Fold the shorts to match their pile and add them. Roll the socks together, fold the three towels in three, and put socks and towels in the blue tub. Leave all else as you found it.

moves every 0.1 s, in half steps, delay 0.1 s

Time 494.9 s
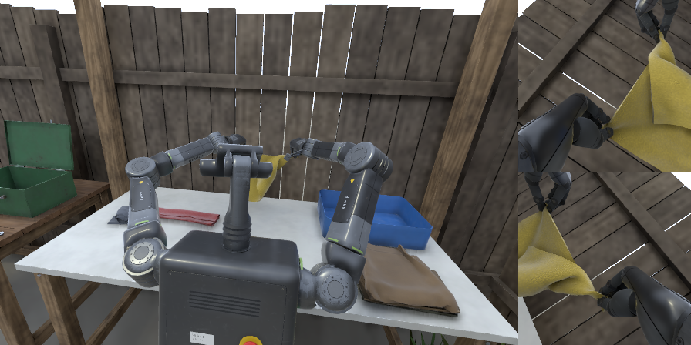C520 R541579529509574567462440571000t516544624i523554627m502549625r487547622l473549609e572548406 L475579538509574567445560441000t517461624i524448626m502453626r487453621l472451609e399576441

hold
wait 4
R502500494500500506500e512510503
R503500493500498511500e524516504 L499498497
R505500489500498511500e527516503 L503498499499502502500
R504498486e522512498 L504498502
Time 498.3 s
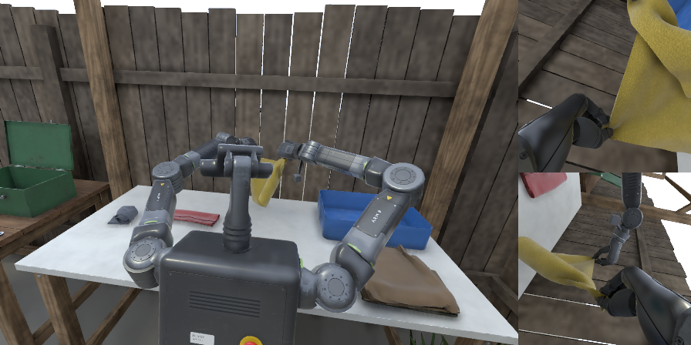C520 R530574507522542588407482532000t516545624i523554627m503548624r487547622l473549609e594560399 L487586548508574566418543462000t517460624i524448626m502454626r487453621l472451609e418581449

R496500494512488470500
R498500495512488470500e501502503
R499502497512488470500e506512507
R501502498512488470500
R501502498512490470500
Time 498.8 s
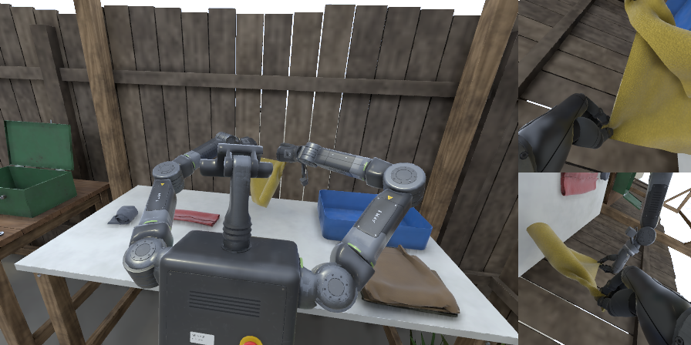C520 R529574506522526594402505521000t516545624i523555627m503548624r487547622l473549609e595560399 L487586548508574567418543462000t517460624i524448626m502454626r487453621l472451609e418581449

R500500496514490471500
R500500496514488471500e502502501
R502500496512488470500e507512505
R501500498512490470500
R501502498512490470500
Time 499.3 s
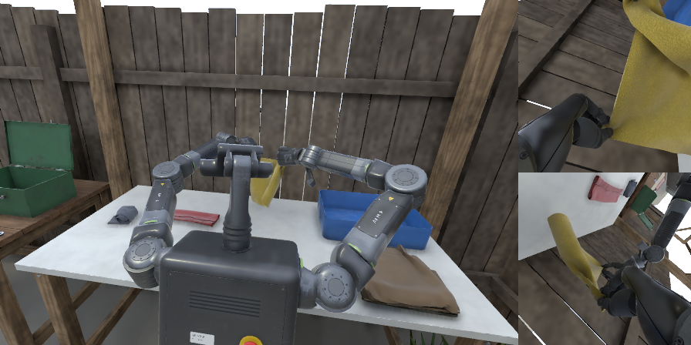C520 R529574506517509598405528514000t516545624i523555627m503548624r487547622l473549609e596560399 L487586548508574567418543462000t517460624i524448626m502454626r487453621l472451609e418581449

R499500497514488471500
R500500496513488473500e507512503
R502500496513490473500
R503502497513490473500
R501500498514490471500
